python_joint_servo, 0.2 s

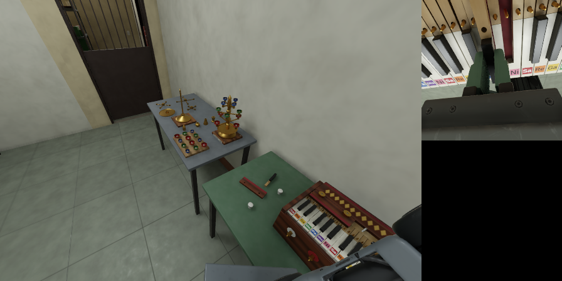R joints 72 14 121 0 44 -15, 177 -356 210, 0 -1 -100, -83 -55 1, 11. Torso joints 472. Base. Camera 26 170 792, 78 4 -62, 5 -100 0
arm.servo_j([1.250, 0.242, 2.117, -0.007, 0.774, -0.258])
arm.gripper.move(0.011)
torso.move(0.472)
base.move(0.000, 0.000, 0.000)

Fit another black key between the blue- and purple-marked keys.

arm.servo_j([1.248, 0.255, 2.114, -0.004, 0.773, -0.259])
arm.gripper.move(0.000)
